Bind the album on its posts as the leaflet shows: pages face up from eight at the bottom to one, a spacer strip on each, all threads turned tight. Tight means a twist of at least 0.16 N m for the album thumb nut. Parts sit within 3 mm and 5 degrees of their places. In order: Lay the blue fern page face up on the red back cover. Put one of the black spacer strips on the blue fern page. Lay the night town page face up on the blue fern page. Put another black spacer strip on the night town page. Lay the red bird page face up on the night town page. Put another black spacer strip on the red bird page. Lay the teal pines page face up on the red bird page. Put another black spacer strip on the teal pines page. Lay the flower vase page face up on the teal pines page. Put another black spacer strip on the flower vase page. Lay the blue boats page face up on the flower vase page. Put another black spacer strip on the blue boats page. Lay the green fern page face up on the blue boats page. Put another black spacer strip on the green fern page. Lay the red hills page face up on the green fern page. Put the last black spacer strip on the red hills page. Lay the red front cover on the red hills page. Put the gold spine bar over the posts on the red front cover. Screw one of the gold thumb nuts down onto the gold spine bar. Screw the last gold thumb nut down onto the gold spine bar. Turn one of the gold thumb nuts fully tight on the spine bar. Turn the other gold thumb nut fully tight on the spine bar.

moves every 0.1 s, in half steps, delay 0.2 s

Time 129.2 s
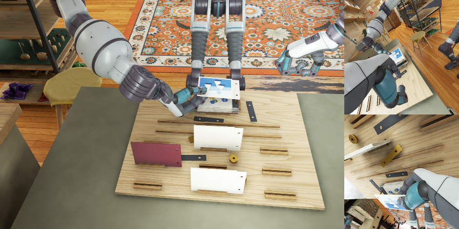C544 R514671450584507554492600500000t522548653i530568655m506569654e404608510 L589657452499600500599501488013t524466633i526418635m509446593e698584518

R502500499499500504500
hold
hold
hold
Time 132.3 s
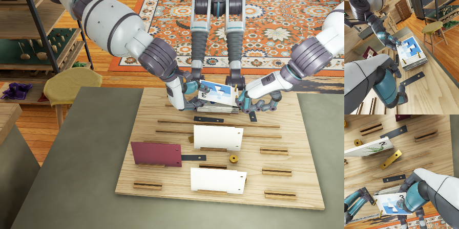C544 R516673450574546550461589476015t521540653i530576654m506574654e405594507 L558682437500600501600500505013t524466633i526418635m509446593e675589491

R499506498483500523500m500504501
R492508495485500523500
R480504486488500519500 L500500500
R472498480492500513500e502478499
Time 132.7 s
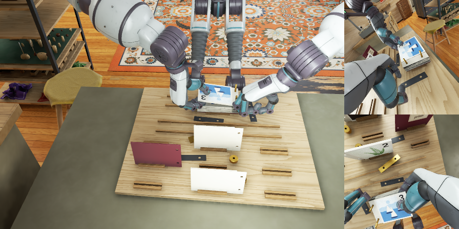C544 R515675449564564543447577465017t521539653i530577655m506576654e407587505 L557683436500600500600500506013t524466633i526418635m509446593e673590489

R472470480e498470505
R477444483496498501500m500499500
R484436474486494497500
R489444464474488492500
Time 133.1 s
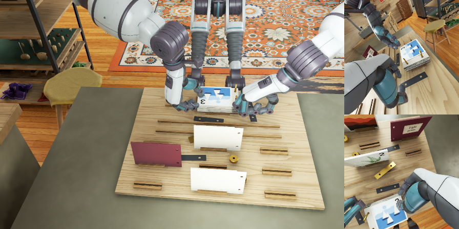C544 R509671445559571539441571461018t521539653i530577655m506578655e408582504 L556683436500600500600500506013t524466633i526418635m509446593e673590489

R495456451462484488500
R500470447454482485500
R503478444451480484500e469512532
R503480444450480484500
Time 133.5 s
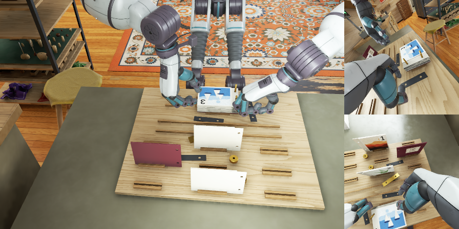C544 R507660436560575529450563441017t521539653i530577655m506577655e403578509 L557683436500600500600500506013t524466633i526418635m509446593e673590489

R503480444449482482500
R503482444449482482500
R502480442449480482500
R500484442449480482500e485538518
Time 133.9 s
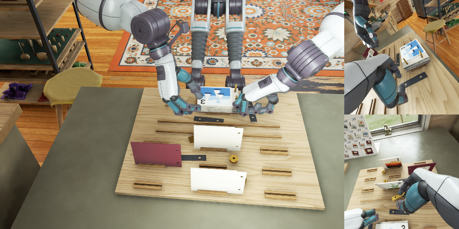C544 R508656423565575511467541415017t521539653i530577655m506577655e398582515 L557683436500600500600500506013t524466633i526418635m509446593e673590489

R501488444451482484500e486536516
R501496451456484484500e496542506
R499522467470490487500
R498538484485496493500
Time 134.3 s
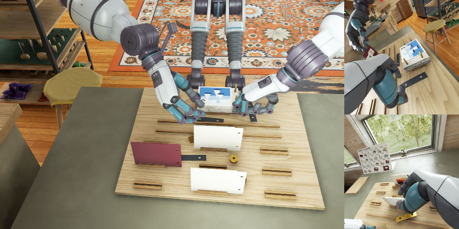C544 R509652410572569496484511402017t521539653i530577655m506577655e395589519 L556683436500600500600500506013t524466633i526418635m509446593e673590489

R500534494494498496500
R501512497497500497500
R500502500
hold
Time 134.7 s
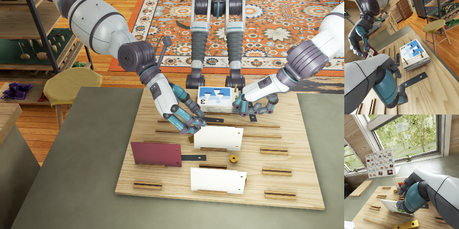C544 R509657407576565492489501401017t521539653i530577655m506577655e395597519 L556683436500600500600500506013t524466633i526418635m509446593e673590489

hold
hold
L500514500
L500528500
L501530502
